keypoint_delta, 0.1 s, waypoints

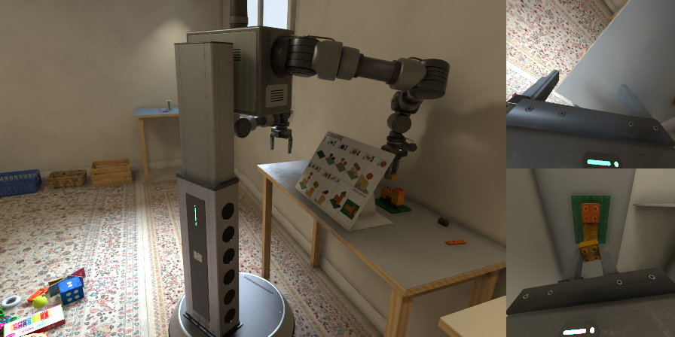R 559 421 1203, 0 100 0, -85 0 -53, 30. L 159 463 1722, 0 100 0, 75 0 -66, 110. Base. Camera 551, 0 32 95, 100 -1 0

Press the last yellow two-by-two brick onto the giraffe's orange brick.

R516509451476499479525499517 L500499500 B500500500
